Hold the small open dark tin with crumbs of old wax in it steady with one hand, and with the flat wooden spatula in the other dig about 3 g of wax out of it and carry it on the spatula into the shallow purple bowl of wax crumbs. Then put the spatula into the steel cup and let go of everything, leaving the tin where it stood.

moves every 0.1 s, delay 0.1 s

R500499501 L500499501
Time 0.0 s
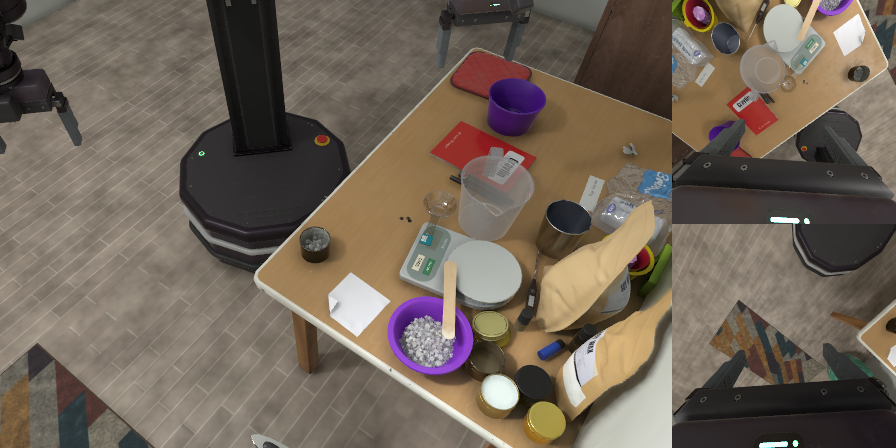C552 R376653412500600500599500516110e390582500 L558636447500600500401500484110e505583520

R501498497499497500500 L499498497499500500500
R503496492497493501500 L499496490497501500488
R507493484493487503500 L498492480494502500500
R511490475490479504497 L497488469490503500487
R516487468487472505500 L495485459487504500500
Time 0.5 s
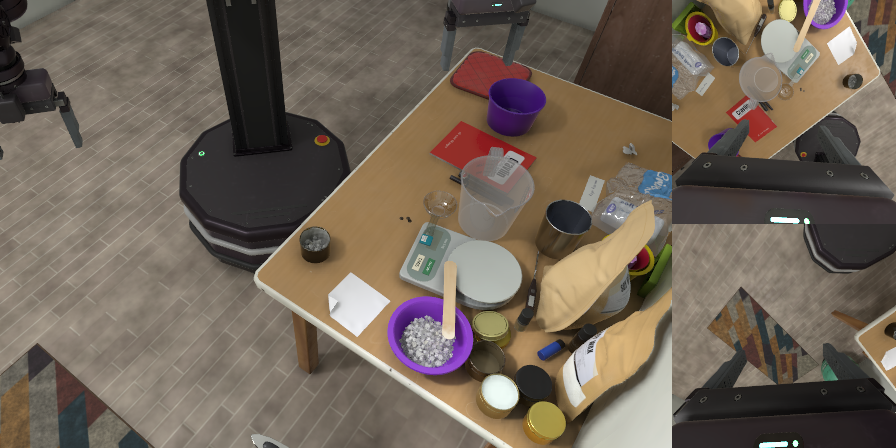C552 R379651406497600493595505531107e388582500 L557634440500600493401499486092e504582518

R520483462485467506500 L494482450484505500486
R524481462484464508500 L494479445482506500500
R528480464484463509497 L494478444482506499487
R531480468485464510500 L494478445482505499500
R533479472484464510500 L494478446482505499488
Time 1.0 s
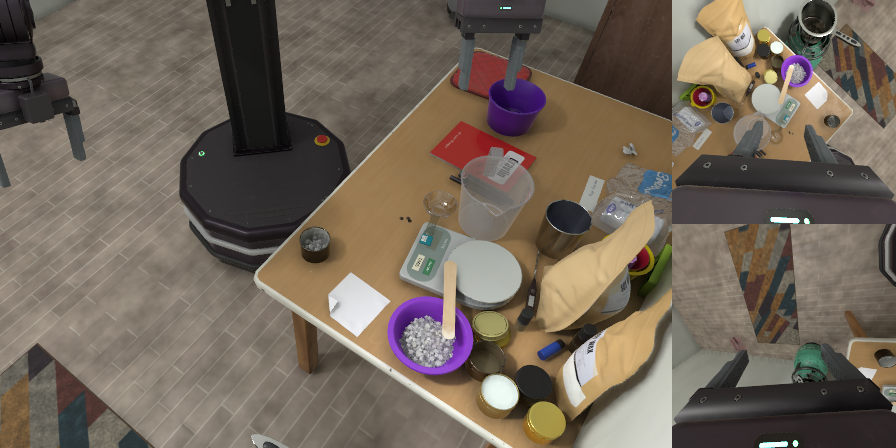C552 R392641386498593463554532578104e378580495 L554624410498593463400497497059e501580504

R535480476484464511500 L495479451483505498500
R538480479484465512497 L496482459486504498500
R540480484484465512500e485490484 L497487469489502499500
R541481488484465513500 L498491480493501499500
R542482493483466513500 L499494490496501500500
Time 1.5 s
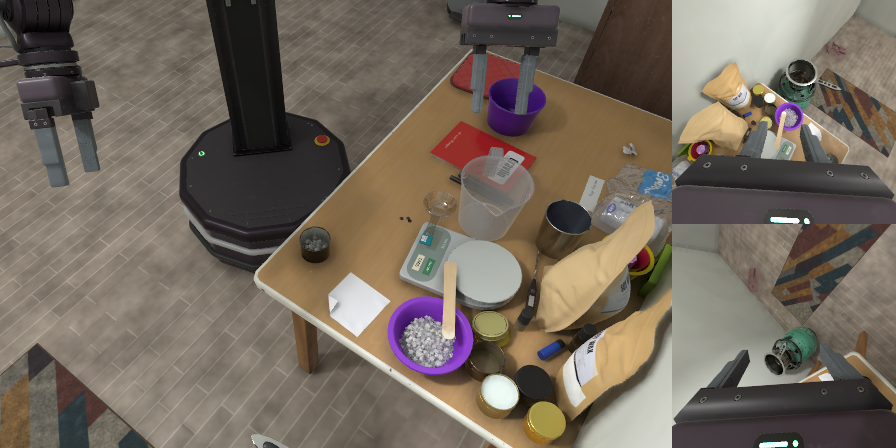C552 R413631373513579440486562577101e365575487 L552615387497580440400500505047e500575492

R543483498483466513497
R544485503482466514500
R545486507482466514500
R545489512481467513500
R543490516480467513497
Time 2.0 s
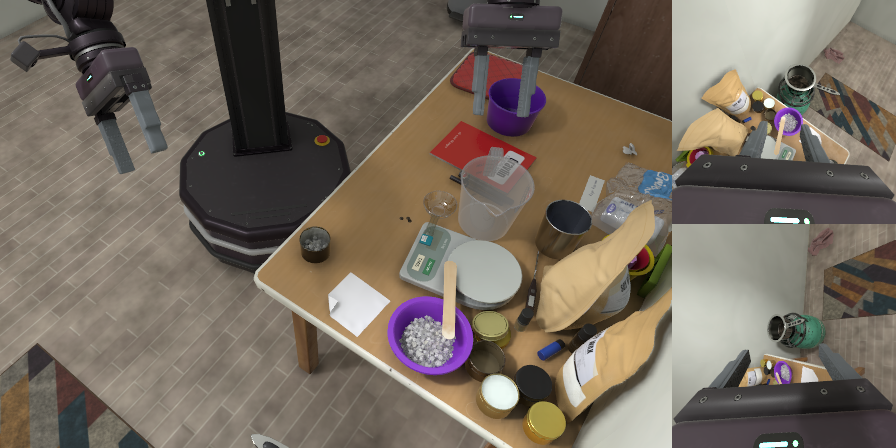C552 R438623374537563431431568525098e359569478 L552614385496579439400500505047e500575491

R542492522480467513500e499495491
R541493526480468512500
R540496532479468511500
R536498537477468510497
R533500542477468509500
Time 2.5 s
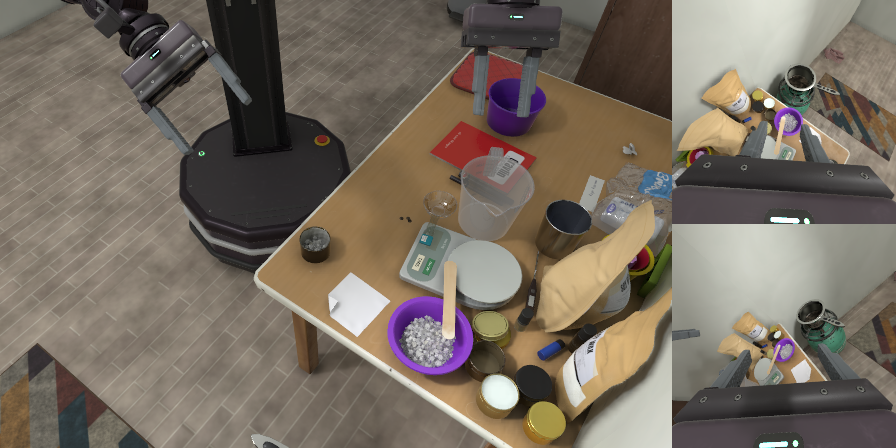C552 R461620388565549442424545453092e357565474 L552614385496579439400500505047e500575491

R530501546476468508500
R525503547478470507500
R520503543481474505500
R514502534485481503500
R508502524490487501497
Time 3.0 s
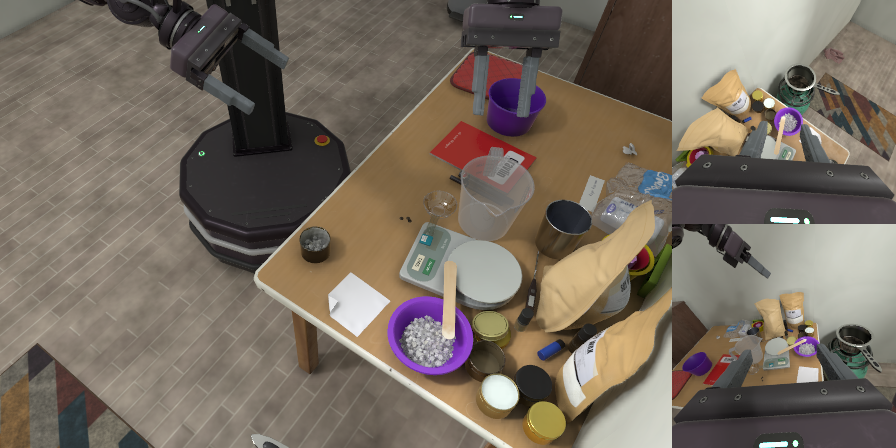C552 R475621412586539466460507409092e355562470 L552614385496579439400500506047e500575491

R504501514494492501497
R501500505498497500497
R500499502500500500497
R500499501500500500497
R500499501500500500500
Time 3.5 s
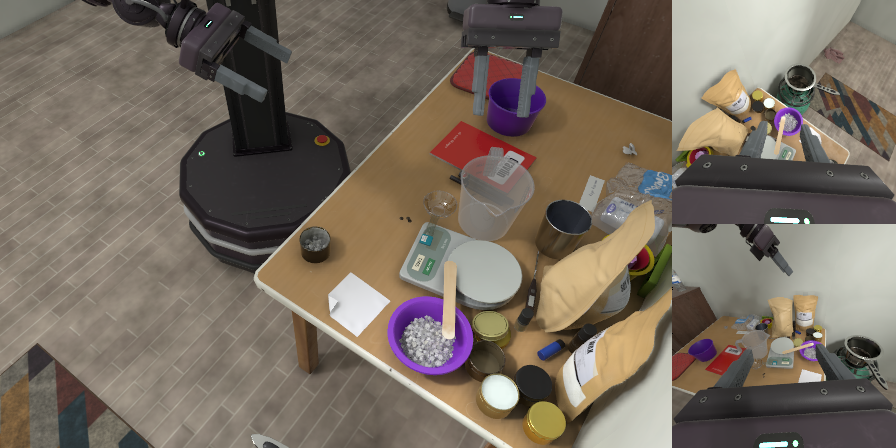C552 R477622417588537471469500405089e355562470 L552614385496579439400500506047e500575491

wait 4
L499499501
L499498502
R500499502
hold
hold
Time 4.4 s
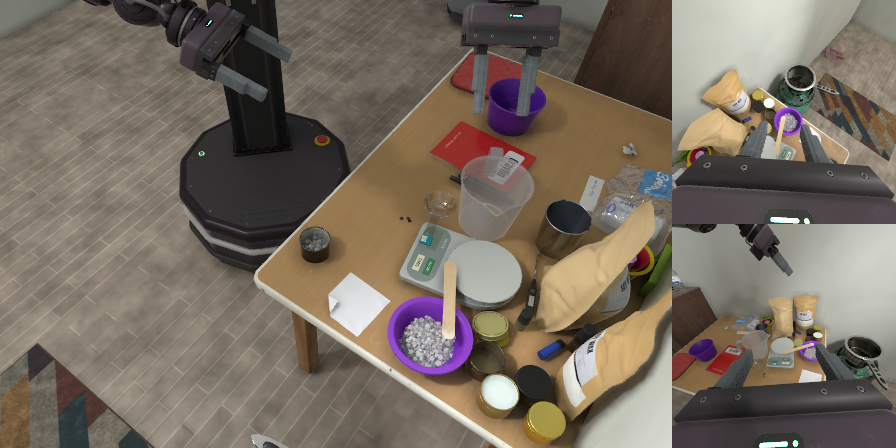C552 R477622417588537471469500405089e355562470 L552613385496579439400500505047e500575491

hold
R499500500 L500500501
R499503500e501505500 L500503501e502504499
R500506501e501509500 L500507501e502508499
R500510502e501512499 L499510501e501511499
R500513501e501515499 L499513501e501514499
R500517501e502519499 L500517501e502518499
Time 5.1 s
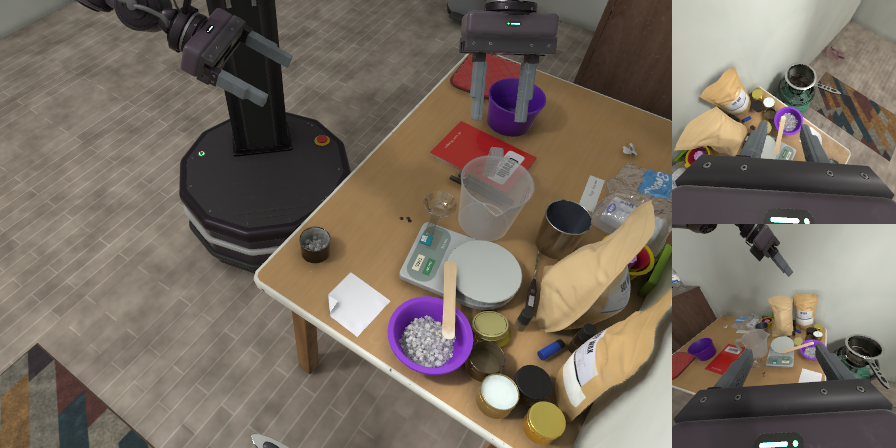C552 R477625417588537471469500405089e355565470 L552617385496579439400500505047e500578491

R500521501e502521499 L500520501e502520499
R500523501e503522499 L500522501e502521500
R500524501e503522499 L499524501e502521500
R500523501e503522499 L500523501e502520500
R499520501e502520499 L500520501e502520499
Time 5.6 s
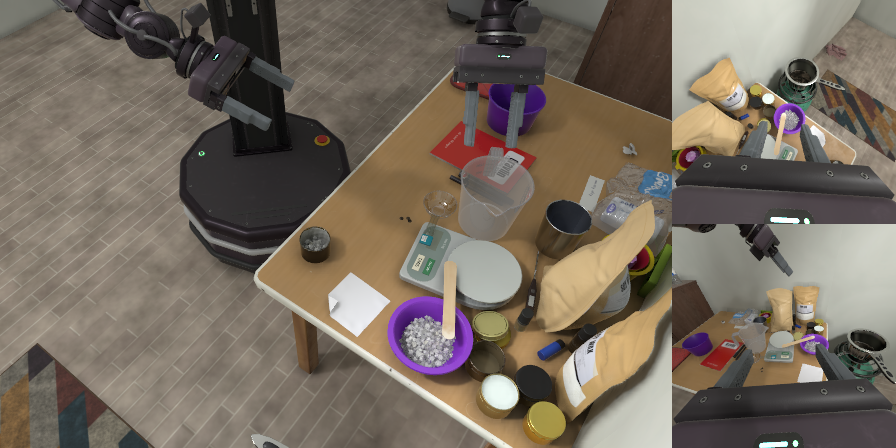C552 R477637417588537471469500405089e356577470 L552629385496579439400500505047e500589491

R499520501e501520499 L500519501e502520499
R499520501e502521499 L500519501e502520499
R500518501e501521499 L500518501e502520499
R500519501e501521499 L500519501e501520499
R500521500e502521499 L499520501e501520499
